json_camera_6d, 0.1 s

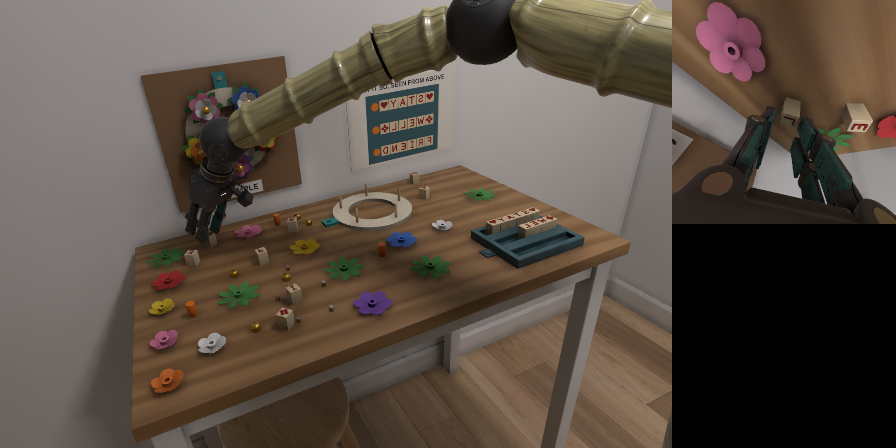R -292 5 930, -36 69 63, -47 44 -76, 31. Base. Camera 1235, -9 -88 -46
{"arm": {"position": [-0.292, 0.005, 0.930], "rotation": [0.803, 0.572, -0.168, -0.475, 0.443, -0.761], "gripper": 0.031}, "base": [0.000, 0.000, 0.000]}

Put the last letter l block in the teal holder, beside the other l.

{"arm": {"position": [-0.292, 0.005, 0.930], "rotation": [0.803, 0.572, -0.169, -0.475, 0.443, -0.760], "gripper": 0.011}, "base": [0.000, 0.000, 0.000]}
